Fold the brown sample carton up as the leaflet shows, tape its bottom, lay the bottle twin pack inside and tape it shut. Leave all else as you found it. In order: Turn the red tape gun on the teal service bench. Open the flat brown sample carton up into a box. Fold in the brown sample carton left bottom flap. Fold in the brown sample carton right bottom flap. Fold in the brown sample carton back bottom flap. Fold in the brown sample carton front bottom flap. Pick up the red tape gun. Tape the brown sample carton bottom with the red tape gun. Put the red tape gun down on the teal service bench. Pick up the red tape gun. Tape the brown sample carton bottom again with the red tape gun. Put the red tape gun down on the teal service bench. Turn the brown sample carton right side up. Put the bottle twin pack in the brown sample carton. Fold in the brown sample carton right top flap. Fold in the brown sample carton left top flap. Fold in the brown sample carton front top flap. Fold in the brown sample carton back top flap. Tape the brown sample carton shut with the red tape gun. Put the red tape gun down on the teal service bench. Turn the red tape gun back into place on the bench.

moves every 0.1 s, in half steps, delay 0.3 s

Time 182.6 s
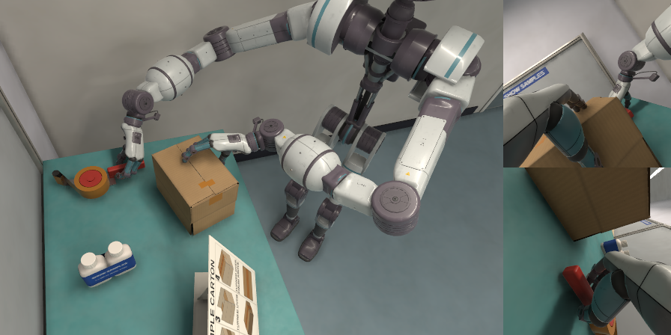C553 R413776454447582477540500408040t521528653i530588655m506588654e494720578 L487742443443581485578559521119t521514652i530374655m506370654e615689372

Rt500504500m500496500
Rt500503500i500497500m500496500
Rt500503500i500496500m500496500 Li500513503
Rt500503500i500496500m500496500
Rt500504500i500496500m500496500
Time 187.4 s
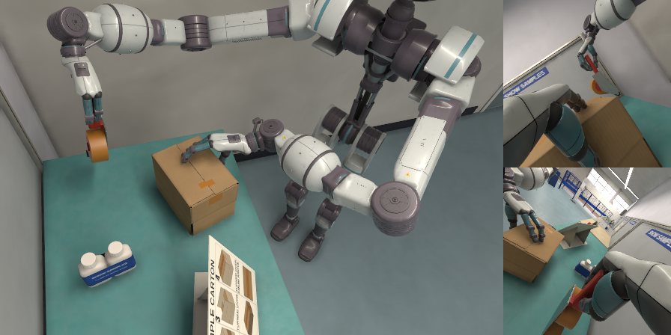C553 R405703451493599488544492411015t523541653i529575654m506576654e471691546 L487743443443581485578559521119t521514652i530374655m506369655e615689372

R561420538488486481500
R561418541486486480500t501530488e502492531
R560418540486488480500e502492528
R561422536486488480500e504496521
R563430517488488481500e503500511
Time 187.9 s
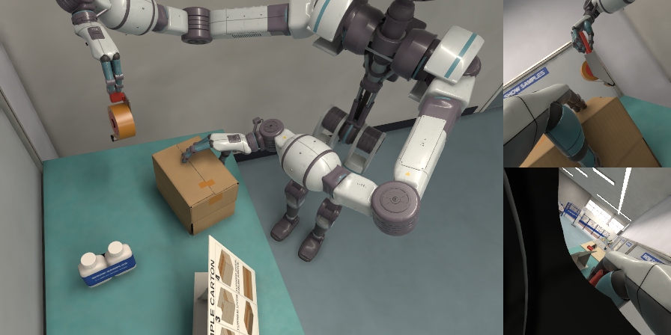C553 R422681461510597476552475418016t522540653i529576655m506576654e472689555 L487743443443581485578559521119t521514652i530374655m506369655e615689372

R564446495492490486500
R565466463496494490500
R565478438497496494500
R566490418
R567496411
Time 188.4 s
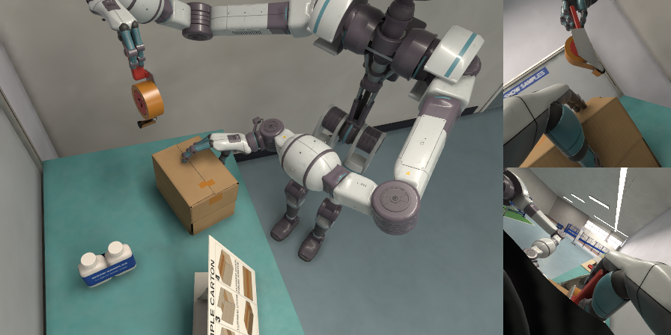C553 R439664465525592470555461426016t522540653i529576655m506577654e472688560 L487743443443581485578559521119t521514652i529374655m506369655e615689372

R566496410499500499500
R566496410 Li500513503
R567498411500500500500
R566498410e500508445
R550498431t500530488
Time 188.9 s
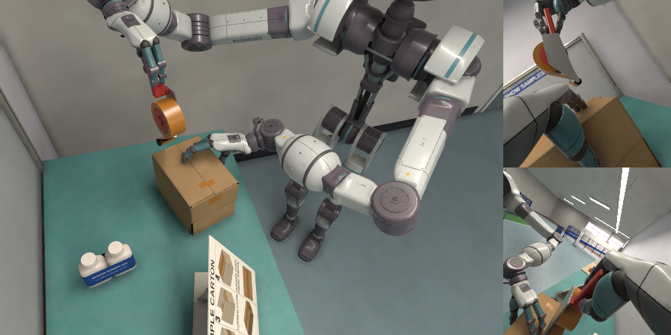C553 R456662444526592470555461426016t522540653i529576655m506577654e472692549 L487742443443581485578559521119t521514652i530374655m506369655e615689372

R523498467
hold
hold
hold
hold
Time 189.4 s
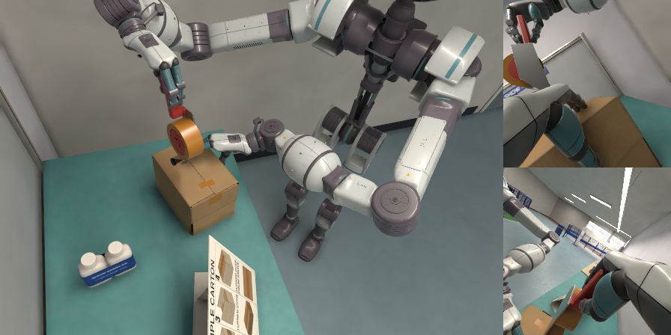C553 R468661428525592471555462426016t521540653i529576655m506577654e472693537 L487743443443581485578559521119t521514652i530374655m506369655e615689372

R500500497 Li500512502
R500500497
hold
Li500513503
Li500514503
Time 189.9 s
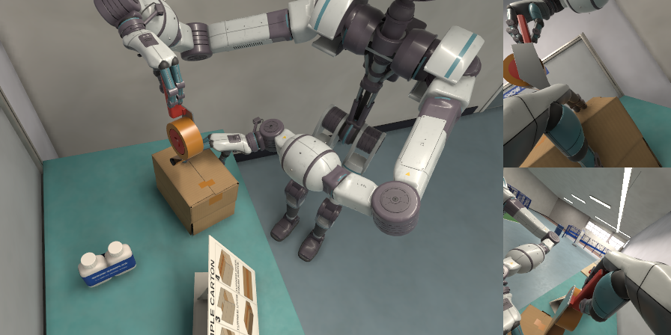C553 R468662428526592471555461426016t521540653i529576655m506577654e472694537 L487743443443581485578559521119t521514652i530374655m506369655e615689372

Lm500501499
R507500493
R533506468503500500500
R564514442507500502500
R583516427507502502500 Lm500499501
R585514424506502503500
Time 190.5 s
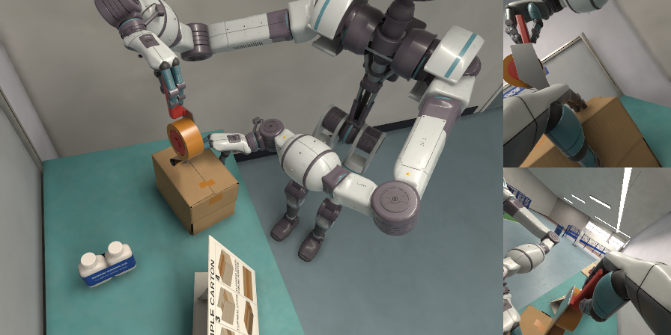C553 R469662427526592471555461426016t521540653i529576655m506577654e472694537 L487743443443581485578559521119t521514652i530374654m506370654e615689372

R583514427506502503500
R580514430506502503500
R581516431506502503500
R578520434506502503500
R564532445506500503500
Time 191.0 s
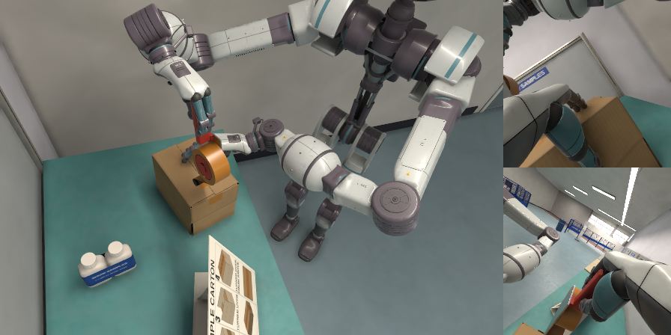C553 R490667409522595478555469423016t521540653i529576655m506577654e473696524 L487743443443581485578559521119t521514652i530374655m506369655e615689372

R543552462504500504500 Li499513503
R526570481504500504500
R510576496507502504500
R498560507517502512500
R491536514526500522500
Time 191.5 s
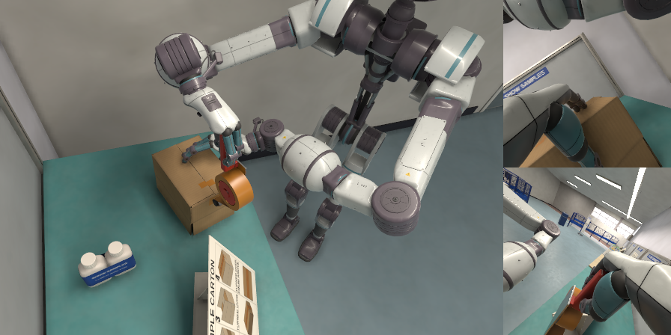C553 R506676396518597484556476421016t521540653i529576655m506577654e476698511 L487743443443581485578559521119t521514652i530374655m506369655e615689372

R487516518536498529500
R485506519539500529500
R488498514528502521500i500483493
hold
hold
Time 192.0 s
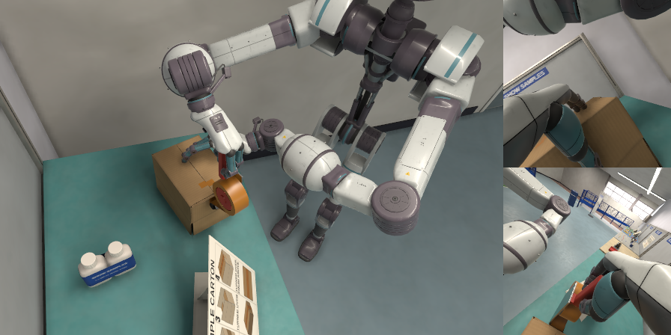C553 R504689399502600505558503418016t521538653i529574654m506575653e476696509 L487742443443581485578559521119t521514652i530375655m506369655e615689372

R493496507
R487480515501498501500
R480462525497498497500
R468460539489500491500
R460472551483500485500
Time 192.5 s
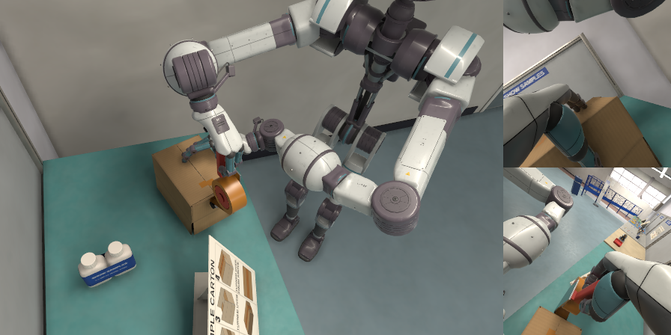C553 R503688401498599511557510418017t521539653i529576654m506576653e475691507 L487742443443581485578559521119t521514652i530374655m506369655e615689372

R455486557482500484500
R455494557483500485500e495518582
R458502554485500487500e498516582
R458506554486500488500 Li499513503
R458512554490498490500
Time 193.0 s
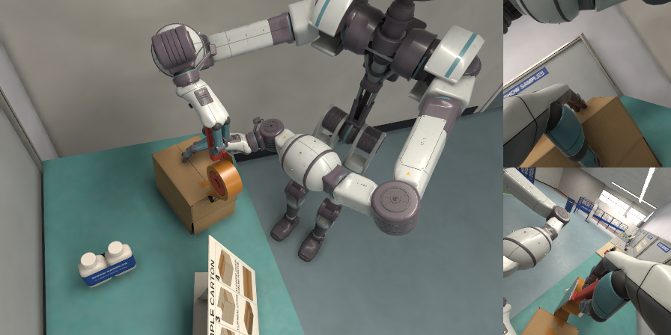C553 R496681411510599494557489419017t521539653i529576654m506576653e473694521 L487742443443581485578559521119t521514652i530374655m506369655e615689372

R459514550493498493500 L501508499
R468512536496500496500 L500496497
R480510519499500499500 L500482497
R487508512501500499500 L500472497e493472496
R491508511501500499500 L503468500i499506501
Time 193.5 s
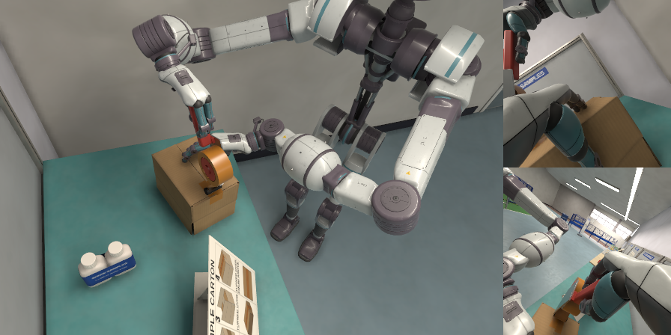C553 R486681424520596481555473421017t521539653i529575654m506576653e474699541 L487742443443581485578559521119t521514652i530375655m506369655e615689372

R491508511 L508472506i500494499
R491508511 L518482516i501486497
R491506511501500501500 L537496531i501487496e503504500
R493508510 L555506544i501492498e504514502
R494508508503500500500 L561514547e506522503
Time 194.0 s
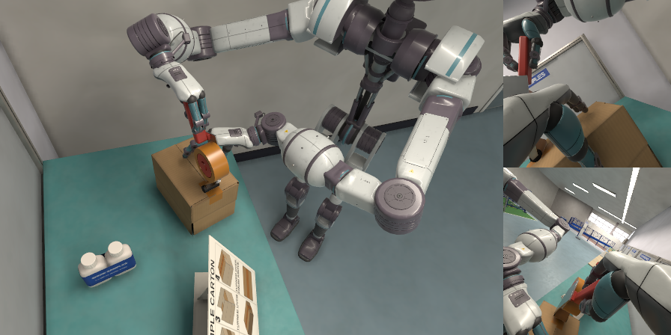C553 R483682427522595478555469422017t521539653i529575654m506576653e475701546 L488736443444582485579558521118t521514652i529382657m506369655e614685371

R493508507503500500500 L553520541i500496499e506526506
R493508507503500500500 L531526523e503524506
R493508507 L508532506e503522506
R494508506503500500500 L496532498e501518504
R496506504 L494526497e501512504
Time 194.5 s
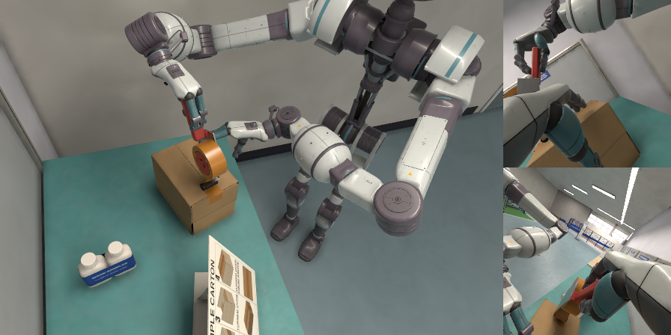C553 R482682429523595477554468422017t521539653i529575654m506576653e475701549 L501738453444582485579558521119t521514652i530370654m506369655e616688371

R497506503
L499510499i501499500
Lm500503500
hold
R496506501 Lm500504500
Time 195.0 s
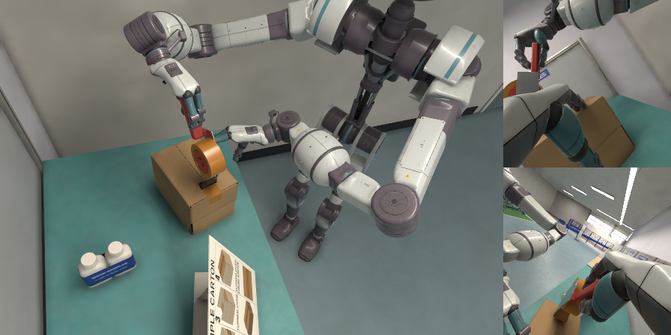C553 R481682430523594476554467422017t521539653i529575654m506576653e476701550 L501743453444581485578558521119t521514652i529370653m506367654e616692372

R486506511504498502500 Li501502501m500505501
R473508523
R461510537503498500500 Li500503501m500506501
R458512546500498500500 Li500503501
R458512551500500500500 Lm500506501
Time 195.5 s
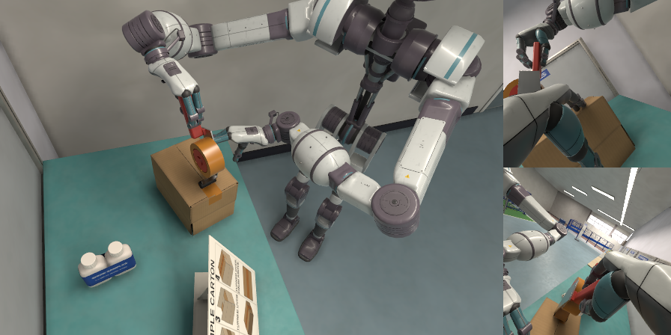C553 R479682432524594476554467423017t521539653i529575654m506576653e476701551 L501743453443581485578559521119t521514652i530368653m506367654e617693372

R458512554501500499500 Lm500506501
R453510558503500500500 Li501502501m500506501
R449510562503500500500e503480550 Lm500506501
R447508564501500501500e503476550 Lm500507501
R447510564501500501500 Li500503501
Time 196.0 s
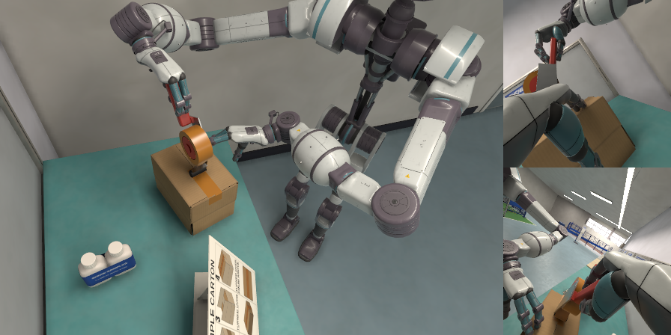C553 R469683444526593473554463424017t521539653i529576654m506576653e477701561 L501743453443581485578559521119t521514652i530370653m506368654e617693372

R447510564503500500500
R447510564503500500500 Lm500507502
R449508562503500500500
R452508560503500500500t502531488i500482494m500490496 Li500503501
R461508549 Lm500508501
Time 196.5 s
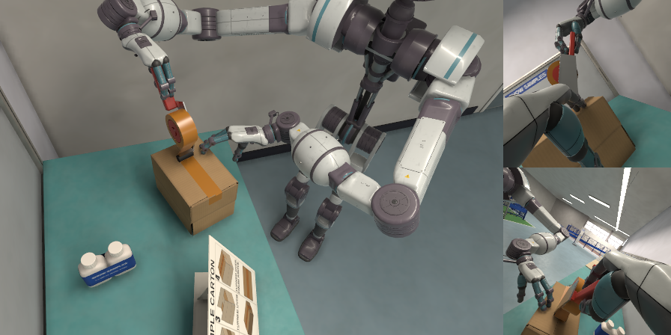C553 R457684460528592471553460425017t521539653i529575654m506576653e479697573 L501743453443581485578559521119t521514652i530370653m506369654e617693372

R471508536501498501500
R480508525492498494500e507504513
R483508519482500484500
R484508518474500478500
R484508518472500477500
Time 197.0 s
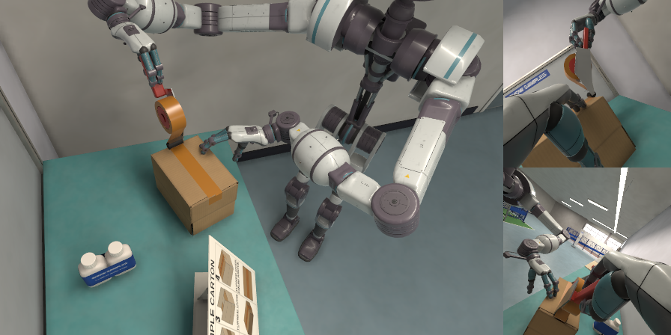C553 R447685473530590468553457427017t521539653i529575654m505576653e481696579 L501743453443581485578559521119t521514652i530370654m506369654e617693372

R481512521471500475500
R477514528469500477500i500479492m501487494
R474522533469498477500t503527490m501486493
R472528535471498478500
R475542529476500481500e520540486 L500508500
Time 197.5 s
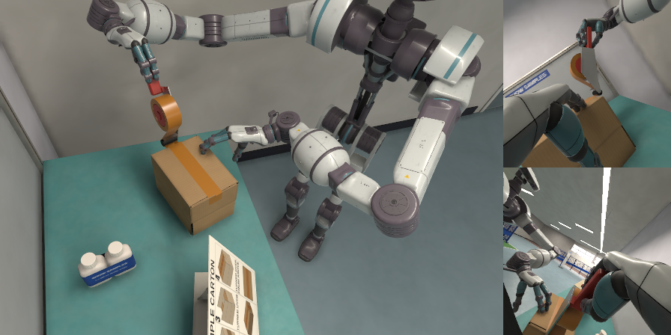C553 R444686477546573448541431440016t520542652i530577655m505579655e485707578 L501743453443581485578559521119t521514652i530370654m506370654e617693372

R483552519482500484500
R494548506478500482500
R504540493475498480500
R507526487482498484500t505526491m501484493
Li501502501
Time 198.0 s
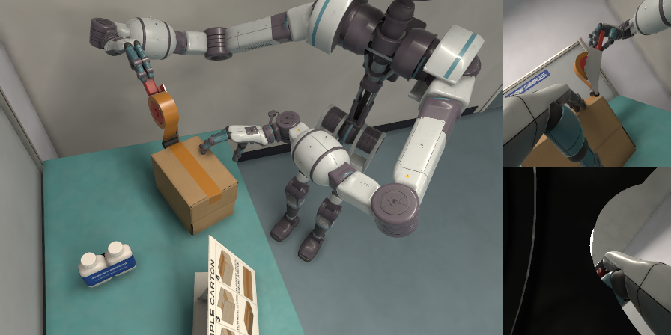C553 R438694484555552435529415457016t520542652i530577655m505579655e491719575 L501743453443581485578559521119t521514652i530371654m506370654e617692372

Lm502505502
Lm503504502
R504506493 Li501501500
R500512492494496494500t508527490
R495520489494494494500 Li501500500m503503501
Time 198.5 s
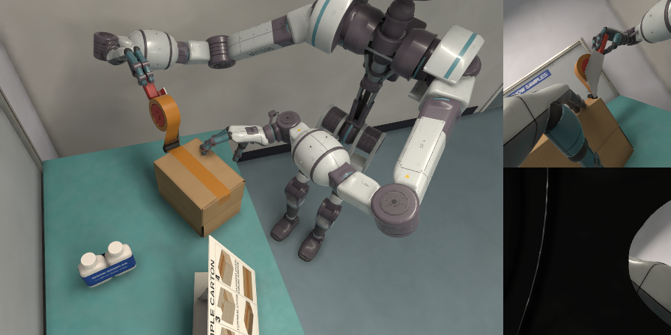C553 R439698483559543431524410464016t517542651i531576655m505580655e494725570 L501743453443580484577559522119t521514652i530372654m504372655e617693372

R495526486497492494500 Lm503503501
R496526484499492496500 Li502498500m503502501
R496520487496492496500t509528490
R496520490496492496500 Li501499500
R499512493
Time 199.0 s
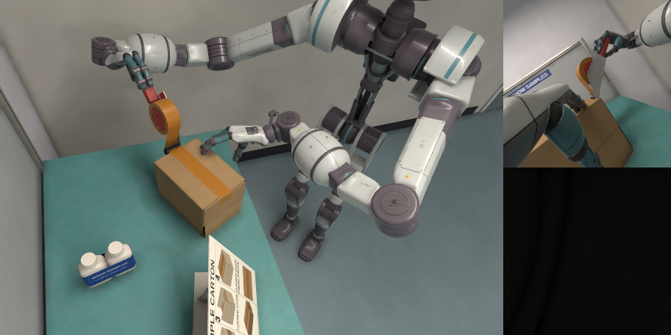C553 R438702482561542433524410465016t518541651i531576655m505579655e493726568 L501743453443580484577560522119t521514652i530372654m506371655e617693372

Lm502503500
hold
Li499500500
R497500500496500496500 Lm502503501
R481494515504498504500e482474504
R465480527512496513500 Lm502503501
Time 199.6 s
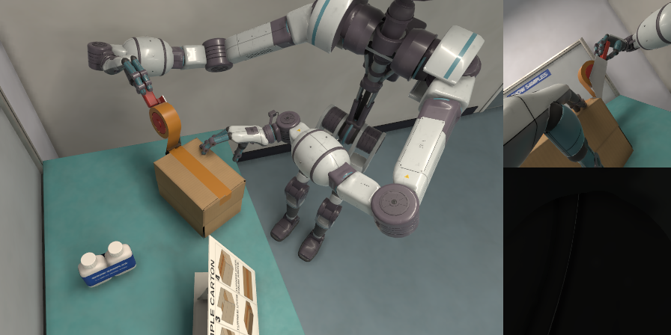C553 R437705481563543436526410465016t519541652i531576655m505578655e492725564 L501743453443581484578559522119t521514652i531370654m506370654e617693372

R473446512522494520500
R493418481526494525500
R511396459529494528500 Li499502500
R517398457526496525500e459426492
R512432472515498516500 Li499502501m501504502
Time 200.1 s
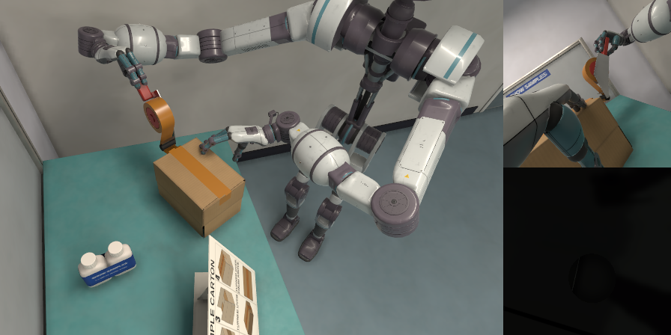C553 R432699484560558444538419456016t522540652i531576655m505577655e486716565 L501743453443581484578559521119t521514652i530369653m506369654e617693372

R502474490
Li499503501m499505501
hold
hold
R501498499 Li501503501m500505501
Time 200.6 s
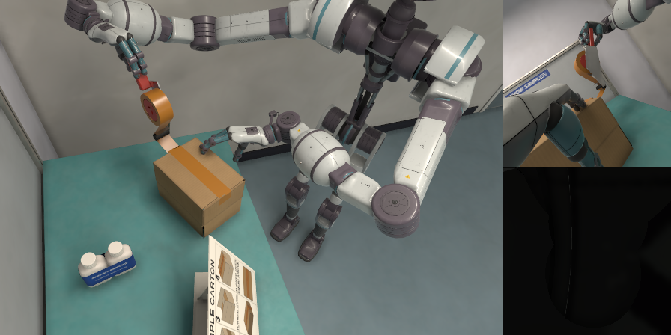C553 R434683478551575457551434445016t522540652i531576655m505576654e478701563 L501743453443581485578559521119t521514652i530369653m507368655e617693372

Le507514502
Le520542506
Li501504501m500505501e532564511
Li501505501e536572515
Li501506501e538572519
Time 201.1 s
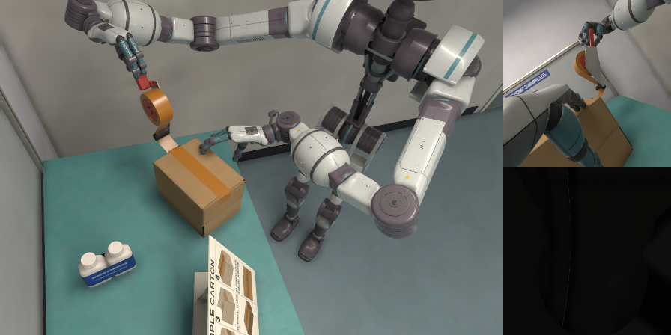C553 R434683478551574456551433445016t522540652i531576655m505576654e478702564 L501743453443581485578559521119t521514652i529370653m506369654e617694372

Li501508502e536572524
Rt504528491i498479492m502487493 Li500509503e536572526
Li500511503m499505501e536570529
Li500512503m499504501e535570533
Li500513503e533568538
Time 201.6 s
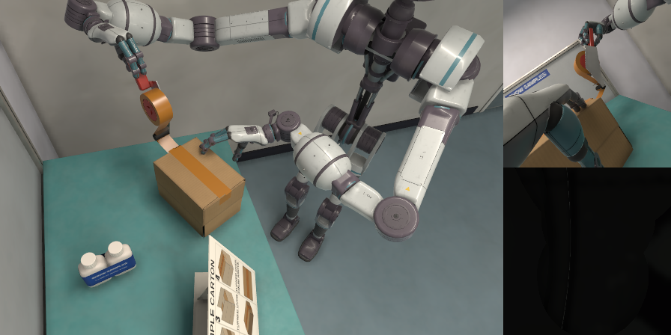C553 R434683478551574456550433445016t522540652i531576655m505576654e478702564 L501743453443581485578559521119t521514652i530372653m506370654e626711376

L501512499i500514503e532568539
Li500515504e530564543
Lm499502501e530564546
Li500514503m499501501e527560549
Le524560552
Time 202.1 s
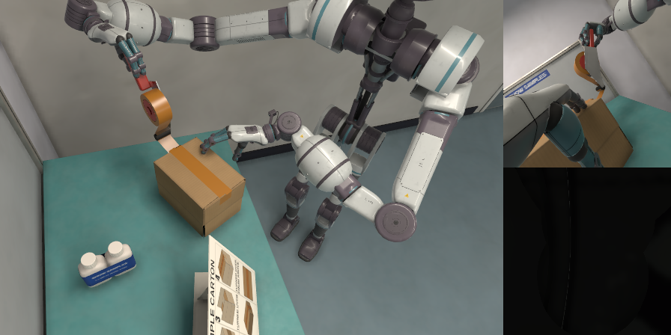C553 R434683478551574456550433445016t523540653i529577655m506576654e478702564 L501742453443581485578559521119t521514652i530374654m506372655e634728385

Li500513502e524558554
Lm500501500e519548549
Li500513503m500500499
Li500514503
Li500514503m500499500
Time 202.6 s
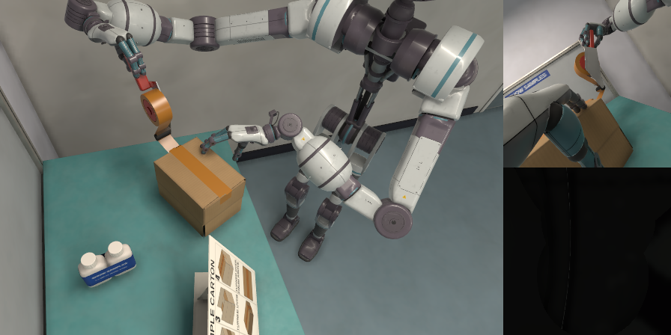C553 R434683478551574456550433445016t523540653i529577655m506576654e478702564 L501742454442580485578559521119t521514652i530375655m505372655e642743397

Rt502528490i500478491m500488494 Li500513503
Lm500499500
R494502494501500501500
R471524467509502516500
R444548435519506532500 L501506499t500498501i499509503m500501500
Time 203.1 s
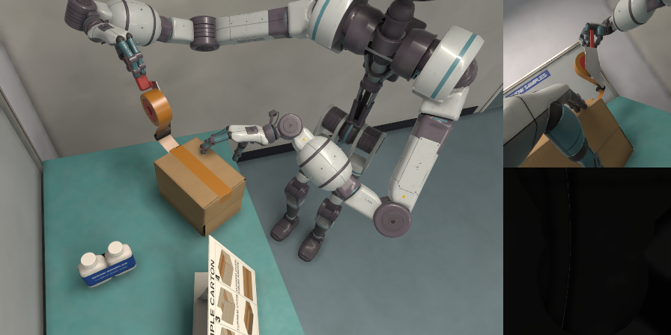C553 R434683478551574456550433445016t522540653i529577655m506576654e478702564 L501742453442580485577560521119t521514652i530375655m506370655e643747400

R430564415526508542500 L510474507t500495502i500502501m500505500
R427566412527510546500 L520436512502502493500t500492501i499500500m500508500
R431564416526510547500 L535414505499508493500t500490501i500497499m500510500e483462464
R434562419526510547500 L546418490500516492500t500490500i500496499m500510500e504442435
R438564423524510546500 L553432458500528489500t500490500m500511500e539416402
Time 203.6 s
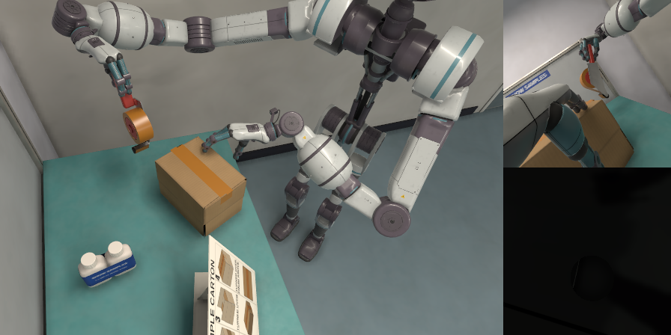C553 R422695465531589467561455435016t522540653i528576655m506575654e474697553 L502739455443581485578558521115t521510653i530377656m506374655e642747400

R445570428522508543500 L553440428500536486500t500490500m500511500e565388380
R463574450512506533500 L552440409502540484500t500490500m500511500e584364373
R482576475502504526500 L549442409503542486500t500489500m500510500e591350386
R500572503488504525500 L543450415505542487500t500490500m500510500
R509558516478502526500 L536456419506540492500t500491500m500510500
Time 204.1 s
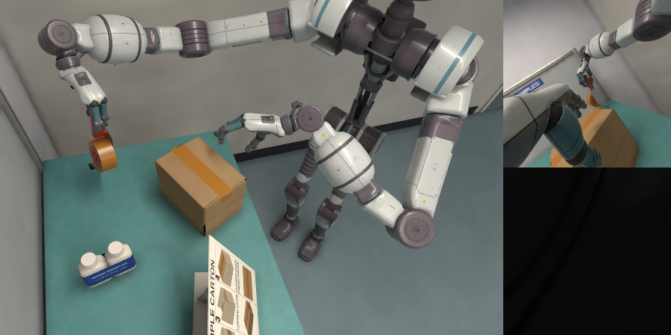C553 R404713447494599487566494425016t522540653i528576655m506575654e471690536 L514720446449586495586552503092t522494653i530373654m506391654e647730382

R511540517475500526500e523540600 L526470426510534496500t500491500m500511500
R508530509477500525500t502529489m501489495e519524587 L514486434513528502500t500492500m500511500e560404465
R504526502478500523500 L507500438513524505500t500493500m500511500e545418474
R503526500478500523500 L503502436513522505500t500493500m500505500e534448487
R503530503481500518500 L500506436513522505500t500493500m500505500e524500502
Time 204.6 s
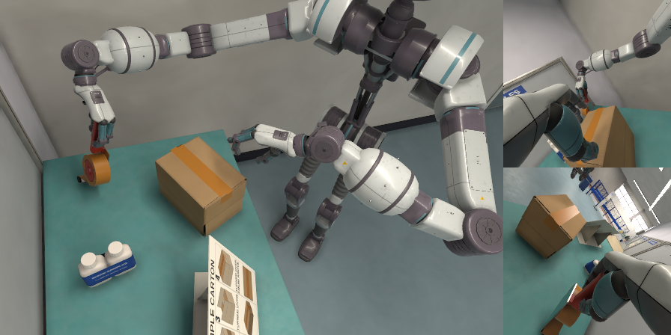C553 R404728447473593476565500424016t522539653i528576654m506575653e475700549 L523710427456589514586546476068t522479653i530373654m506408655e668696360

R504532507488500511500 L496510440513522507500t500492500m500504500e512548516
R504538507493500507500 L496514443513522507500t500502500i500501501m500501500e502572523
R503540503494500506500 L494516442514522509500t501493498i500509502m500504499e492576524
R507554507496500504500 L492518425517528512500t500500499i500502500m500501500
R515572513 L490526402521538513500t500499500i500502499
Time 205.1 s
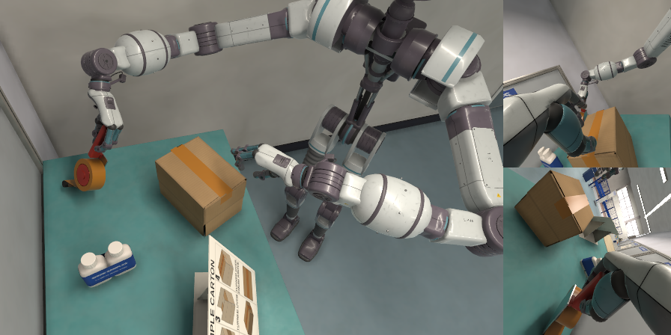C553 R404735447459584465565500424016t520540653i529575654m506576654e480706562 L524711412456584531577553464052t522468654i530373654m506418655e676689358

R523584522499500499500 L491520415520534512500i500500498
R526584525 L491510456i500502498
R526576525t508529490i501480492m500486494 L495502491501504501500t500499500
R523568522 Lt500498500i500504499
R519562517 L503502503i500507499
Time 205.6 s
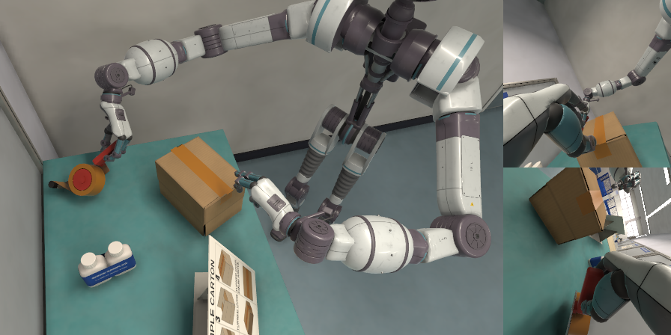C553 R408751450456582463565500424016t517540652i528575654m507578654e485712569 L522715394459573554560566455046t522468653i530383657m506420655e668709366

R515562510t510529489i499481492 Lt500498500i500509500
R513562507e513516505 Li500510500
R511562509t509528490i499481493m500488495 L499502499i500510500
R508548509501500499500t503514496i500490497m500495498 Li500510500
Rt497500500i501499500m500502501 Li500510500
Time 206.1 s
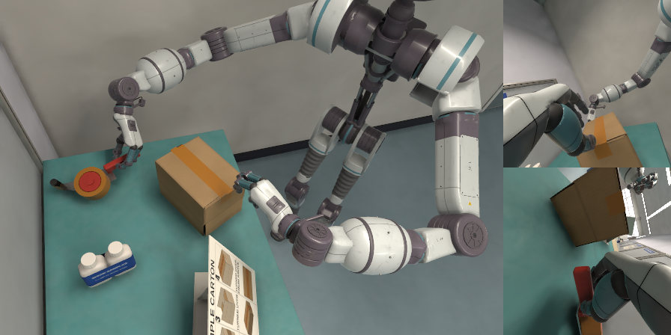C553 R413768454456581462565500424017t518539653i530575654m506577653e491719574 L522715394459574554560566455039t522465653i530393655m506420655e666710366

Ri501499500 Li500511500
R500500500t497500499i500500499m500503501 Li500511500
Ri500500499m500503500 Li500511500
Rt498500499i500501499m500503500 Li500505500
Rt499496500i500505500m500506501 Lt500498499i500502499m500501499
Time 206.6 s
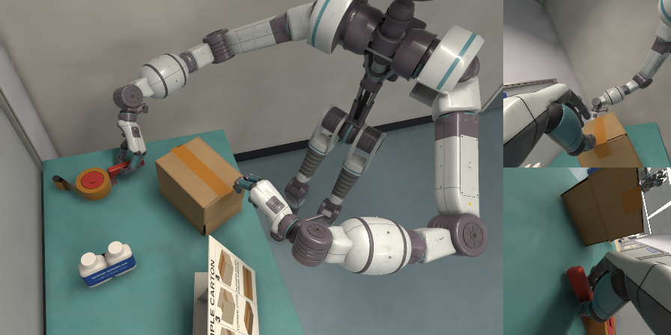C553 R415776456456582462565500424020t519536653i530577655m506576653e493721575 L522715394459574554560566455030t522465653i530410655m506420655e666710366

Rt501491500i500510500m500509501 Lt501488497i500508498m500505499
Rt502490500i500510500m500510501 Lt500501500i500502500m500499500
Rt503494500i500506500 Lt500498500i500502500m500501500
Rt502498500m500502500 Lt499506502i500498501m500497501
hold
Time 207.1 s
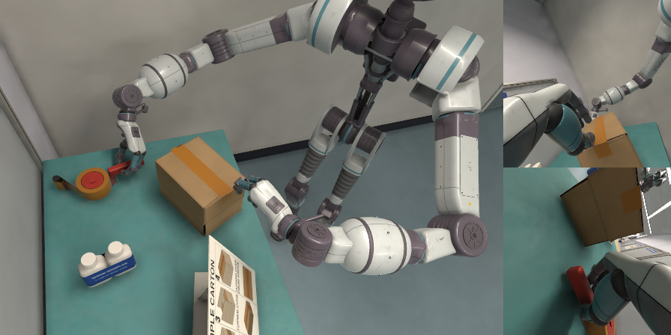C553 R414776455456582462565500424036t519530653i530586654m506586654e493721575 L522715394459574554560566455016t522458651i529422654m506422654e667710366

Rm500499500
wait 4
R500500503
hold
hold
hold
R508454506
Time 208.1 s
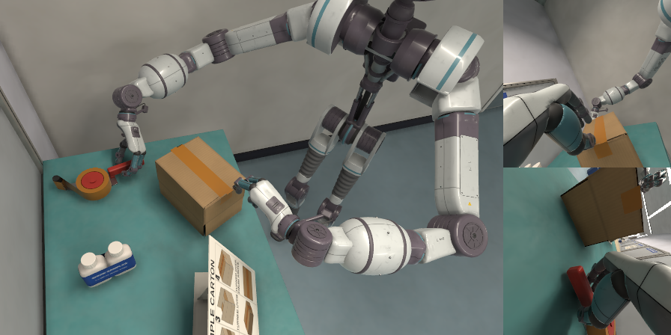C553 R414776456456582463565500424043t521526653i530589654m506589654e493721575 L522715394459574554560566455024t521464653i529420655m506419655e667710366

R515408513i500499500m500499500
R517380517t500504500i500496500m500496500
R519388517t500508500
R519394515500498494500t500509500i500496500m500496500e484444532 L499502501
R522398512500496489500t500503500i500496500m500496500e481446524
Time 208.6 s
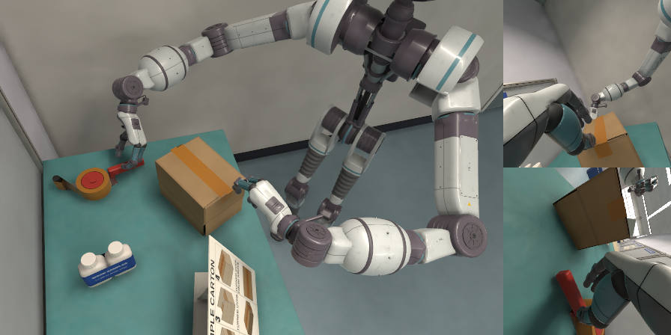C553 R416763457456582463565500424042t521526653i530589654m506588654e492717579 L522715393459574554560566455024t521464653i529420655m506419655e666710366

R528408512499492476500t500502500i500496500m500496500e483460508
R537424509498490463500t500498500i500501500m500501500e485478493
R542434507497488453500t501507499i500496499m500499500
R547446505497486445500t500499500i500499500
R551452504499484441500t500499500i500501500m499500500
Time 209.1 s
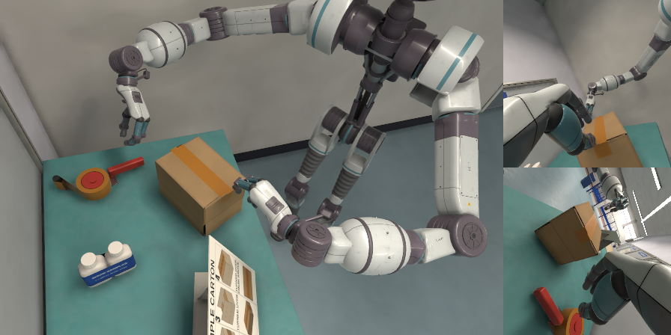C553 R423738461466586461567493426028t521534653i530582654m506582654e488704587 L522715394459574554560566455024t521464653i529420655m506419655e666710366

R549454503497484439500t500507498i500496499m500497499
R551456504497484439500t502518496i499489497m500494498
R552458503499484438500t502521494i499486496m501493498
R552458503499482438500t499492503i500505502m500502502
R549462503497484442500i501509503m500504502e501524466
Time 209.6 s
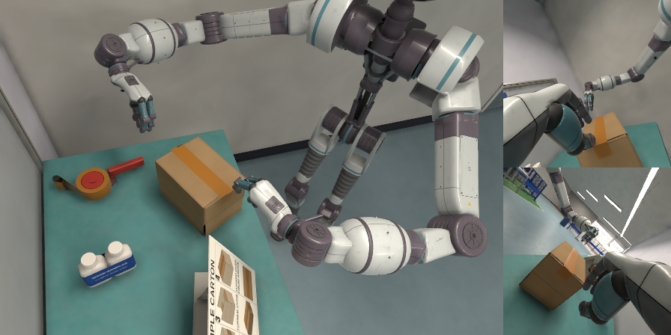C553 R438724462514590458563459434020t522540651i530579653m506580654e484704579 L522715394459574554560566455024t521464653i529420655m506419655e666710366

R532476502498490463500
R513490502499496484500t500495501
R503498500
hold
hold
